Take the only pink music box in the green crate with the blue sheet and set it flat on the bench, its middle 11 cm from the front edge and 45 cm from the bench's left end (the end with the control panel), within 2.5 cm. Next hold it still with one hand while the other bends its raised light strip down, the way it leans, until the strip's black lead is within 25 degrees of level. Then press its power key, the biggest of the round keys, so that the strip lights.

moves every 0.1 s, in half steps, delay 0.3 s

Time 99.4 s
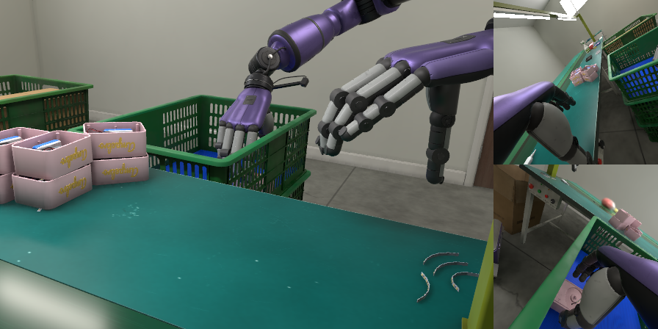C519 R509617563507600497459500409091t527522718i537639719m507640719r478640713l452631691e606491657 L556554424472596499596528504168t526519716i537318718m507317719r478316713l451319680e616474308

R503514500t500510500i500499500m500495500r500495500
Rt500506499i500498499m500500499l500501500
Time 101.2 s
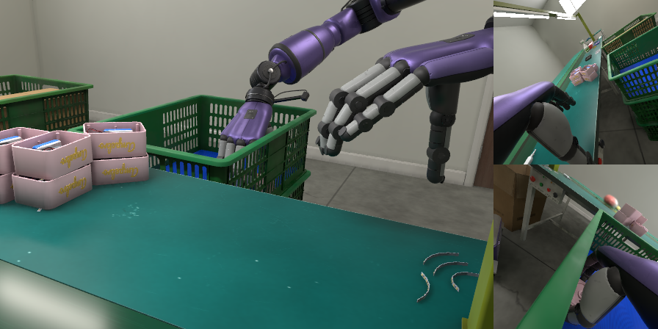C519 R509622563506600497459500409076t527528718i537631719m507631719r478631713l452628691e606496656 L556554424473596499596527504168t526519716i537318718m507317719r478316713l451319680e624502307

Le531562507
Le531560510
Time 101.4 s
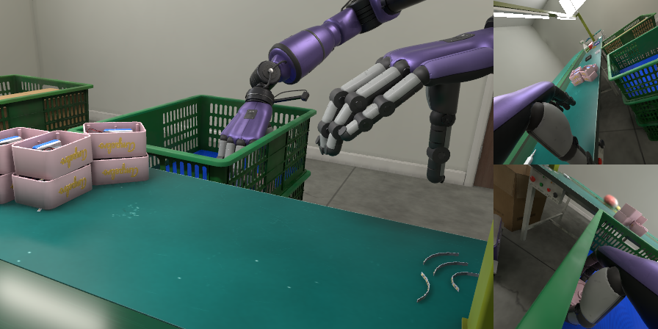C519 R509622563506600497459500409076t527528718i537631719m507631719r478631713l452628691e606496656 L556554424473596499596527504168t526519716i537318718m507317719r478316713l451319680e627508308

Le531558510
Le531558513
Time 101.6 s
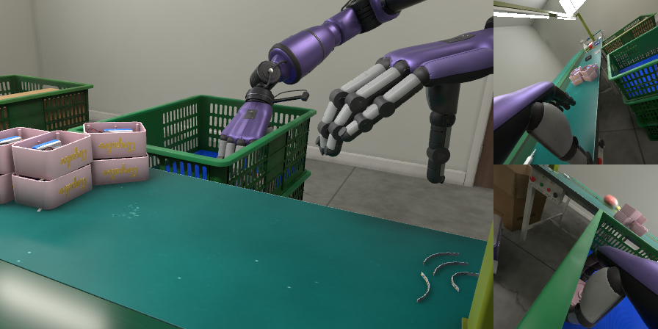C519 R509622563506600497459500409076t527528718i537631719m507631719r478631713l452628691e606496656 L556554424473596499596527504168t526519716i537318718m507317719r478316713l451319680e629515309

Rt499523496r501497499 Le531558515
Le532556517
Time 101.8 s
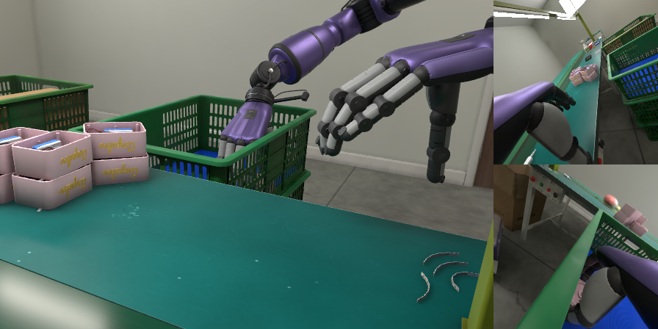C519 R509622563506600497459500409076t527528718i537631719m507631719r478631713l452628691e606496656 L556554424473596499596527504168t526519716i537318718m507317719r478316713l451319680e632521311

Le528546515
hold
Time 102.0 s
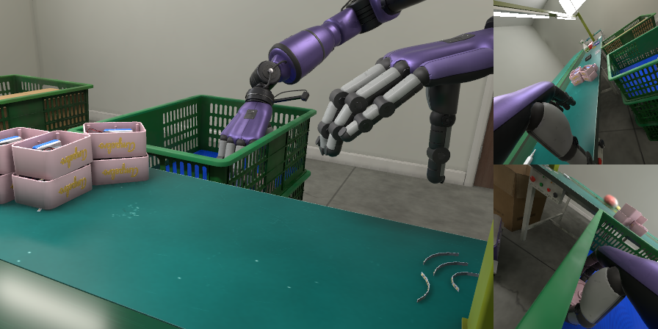C519 R509622563506600497459500409076t527528718i537631719m507631719r478631713l452628691e606496656 L556554424473596499596527504168t526519716i537318718m507317719r478316713l451319680e635527313

hold
hold
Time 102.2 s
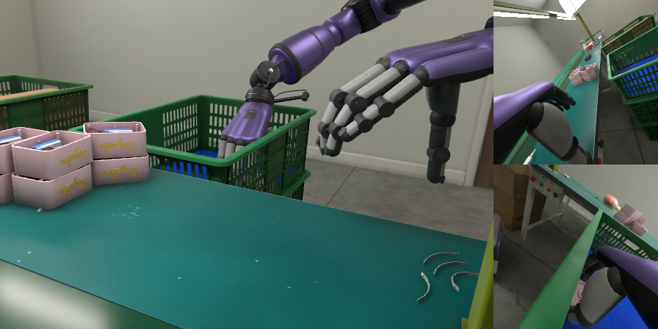C519 R509622563506600497459500409076t527528717i537631719m507631719r479631712l452628691e606496656 L556554424473596499596527504168t526519716i537318718m507317719r478316713l451319680e637532315

hold
R503478503
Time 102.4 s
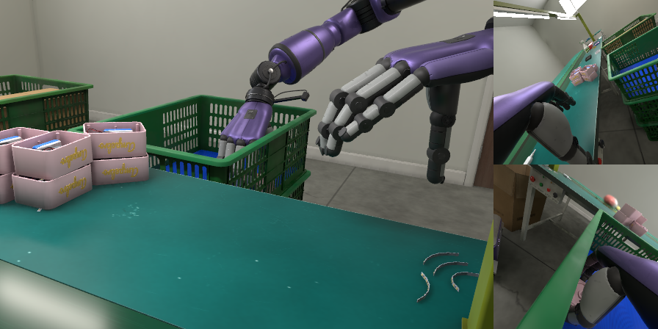C519 R509623563506600497458500409076t527528717i537631719m507631719r479631712l452628691e606496656 L556554424473596499596527504168t526519716i537318718m507317719r478316713l451319680e637532316

R500450503
R496418504
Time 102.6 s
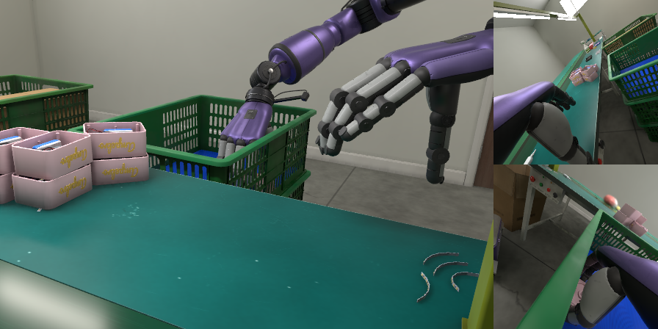C519 R509623563506600497458500409076t527528717i537631719m507631719r479631712l452628691e606496656 L556554424472596499596528504168t526519716i537318718m507317719r478316713l451319680e638533316

R496398504
R494392505
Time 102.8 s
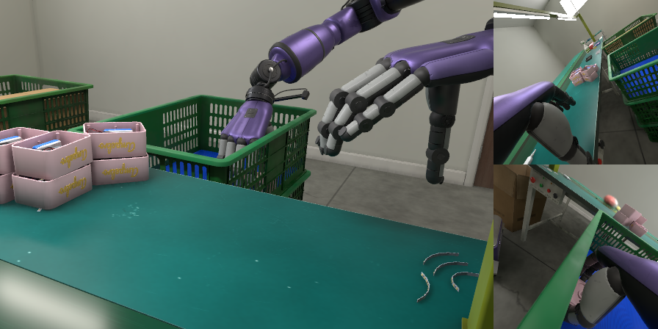C519 R509618563506600497459500409076t527528717i537631719m507631719r479631712l452628691e606492657 L556554425473596499596528504168t526519716i537318718m507317719r478316713l451319680e637533316

R495390507
R497390508
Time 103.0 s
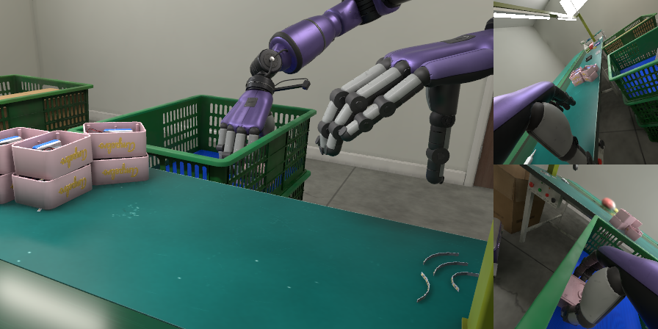C519 R508608563505600497458500409076t527528717i537631719m507631719r479631712l452628691e607484659 L556554424472596499596528504168t526519716i537318718m507317719r478316713l451319680e637532316

R495388507
R497388506
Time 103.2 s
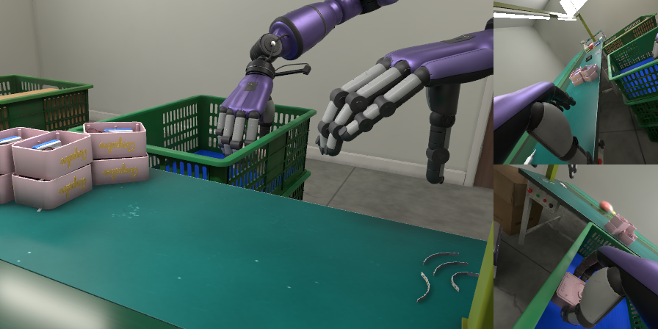C519 R508596563505600497458500409076t527528717i537631719m507631719r479631712l452628691e607476660 L556554424473596499596527504168t526519716i537318718m507317719r478316713l451319680e637532316

R496390501
R495396483500496497500
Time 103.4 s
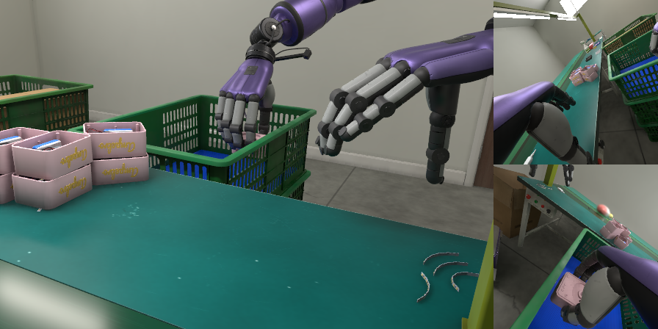C519 R507584564505600497458500409076t527528717i537631719m507631719r479631712l452628691e608467661 L556554425473596499596527504168t526519716i537318718m507317719r478316713l451319680e637532316

R493410457500494497500
R493440428500492497500
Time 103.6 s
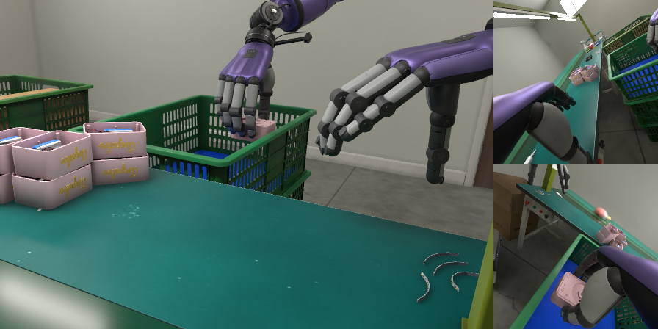C519 R506573563505600497458500409076t527528717i537631719m507631719r479631712l452628691e609461662 L556554424473596499596527504168t526519716i537318718m507317719r478316713l451319680e637532316

R492468406499490499500
R493486392499488499500
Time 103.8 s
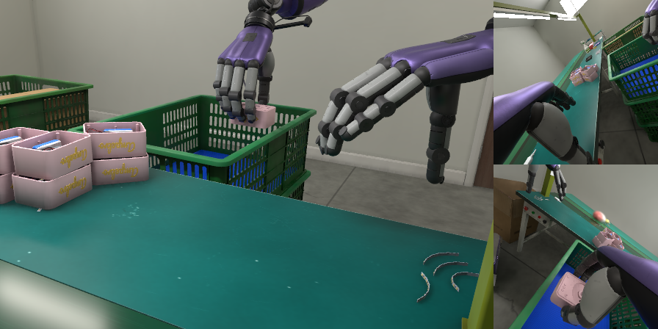C519 R505563559506600497460500408076t526528717i537630719m507631719r479631712l452628691e608462662 L556554424472596499596528504168t526519716i537318718m507317719r478316713l451319680e637532316

R493492389499488501500
R493492389497488503500
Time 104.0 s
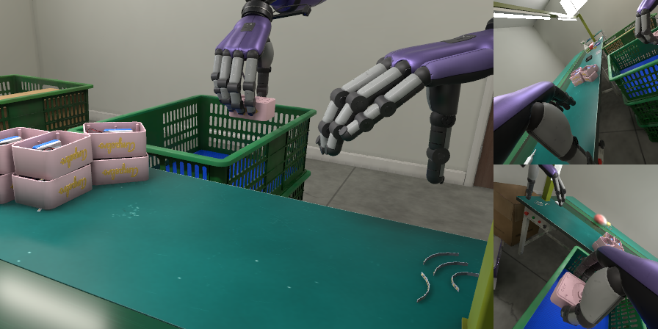C519 R504560549507600498464501407076t526528717i537630719m507631719r479631712l452628691e603475659 L556554425472596499596528504168t526519716i537318718m507317719r478316713l451319680e638533316

R495492391496488504500t500524497i499487498r500498500
R495494391496488504500
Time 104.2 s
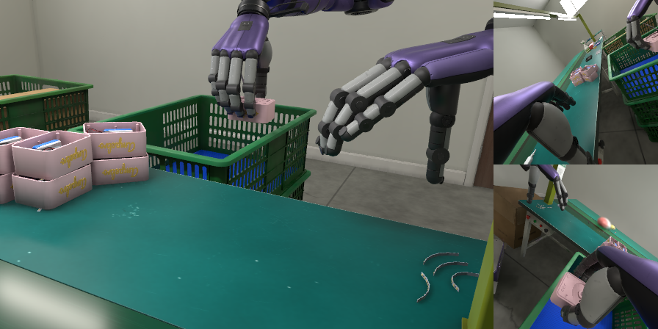C519 R503559538508600499468502405076t526528717i537630719m507631719r479631712l452628691e595489652 L556554424472596499596528505168t526519716i537318718m507317719r478316713l451319680e637533316

R495496391496490504500
R493496392496490504500
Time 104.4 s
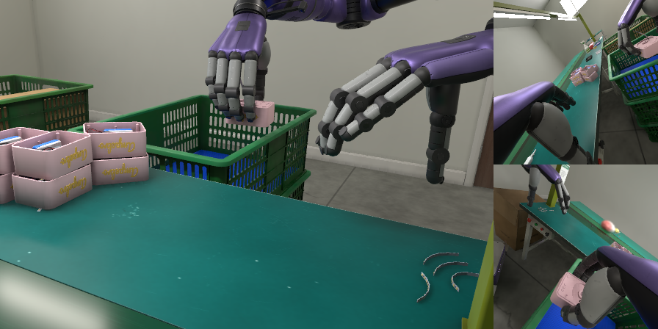C519 R502559523508600499473502404076t526528717i537631719m507631719r479631713l452628691e588498644 L556554425472596499596528505168t526519716i537318718m507317719r478316713l451319680e637533316

R493494392496490504500
R495494391496490504500
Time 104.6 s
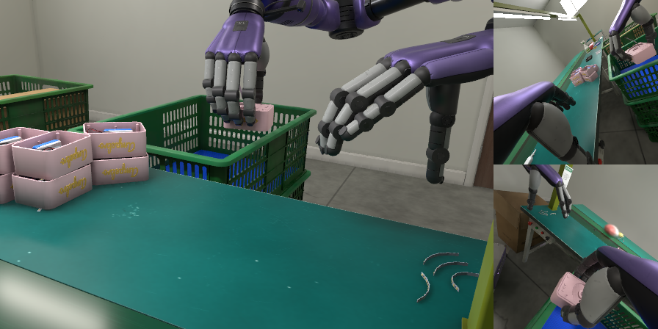C519 R502559514509600500476502403076t526528717i536631719m507631719r478631713l452628691e581504635 L556554424472596499596528505168t526519716i537318718m507317719r478316713l451319680e637533316

R495494391497490506500
R494496394497490506500
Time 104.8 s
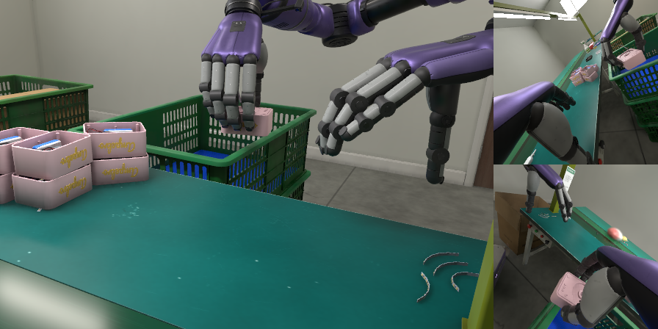C519 R500558502509600500480502402076t526528717i536631719m507631719r478631713l452628691e574509626 L556554425472596499596528505168t526519716i537318718m507317719r478316713l451319680e637533316

R494496394496490504500
R494496394496490504500
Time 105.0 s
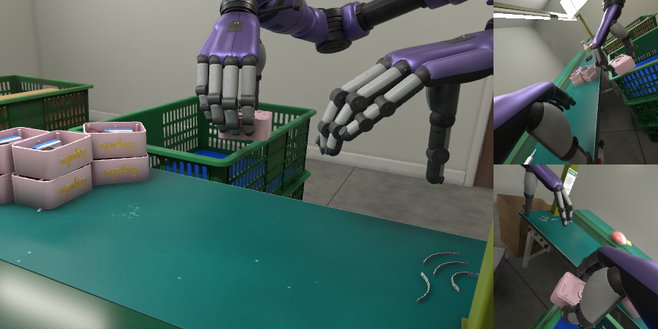C519 R500558490509600501485502401076t526528717i536631719m507631719r478631713l452628691e567513615 L556554424472596499596528505168t526519716i537318718m507317719r478316713l451319680e637533316

R493496392496490504500
R495496391496490504500
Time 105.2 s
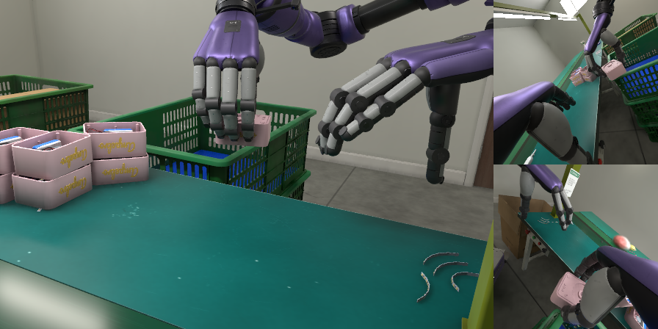C519 R499558479509600501489502401076t526528717i536631719m507631719r478631713l452628691e561515605 L556554424472596499596528505168t526519716i537318718m507317719r478316713l451319680e637533316

R496496392494490505500
R494500394494490505500
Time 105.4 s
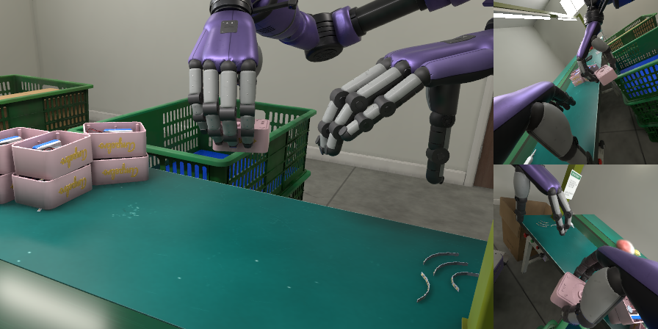C519 R497558467509600502493502400076t526528717i536631719m507631719r478631713l452628691e556516594 L556554424472596499596528505168t526519716i537318718m507317719r478316713l451319680e637533316

R494506396494492505500
R494518399496494504500
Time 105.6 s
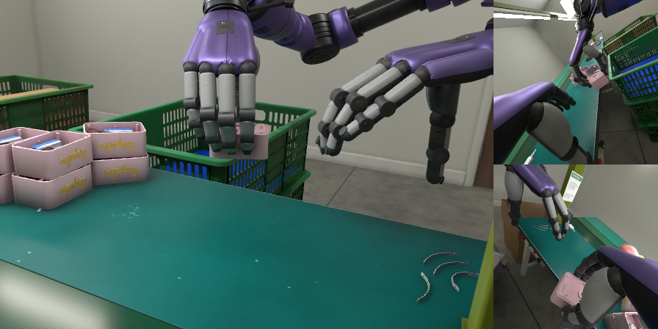C519 R497558455509600502498502400076t526528717i536631719m507631719r478631713l452628691e552516583 L556554424472596499596528505168t526519716i537318718m507317719r478316713l451319680e637533316

R495528409496496504500
R496536428
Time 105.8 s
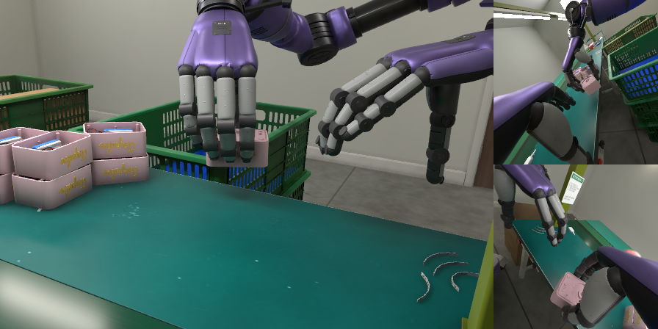C519 R496559441509600502503502400076t526528717i536631719m507631719r478631713l452628691e548516572 L556554424472596499596528505168t526519716i537318718m507317719r478316713l451319680e637533316

R497540446
R499538463
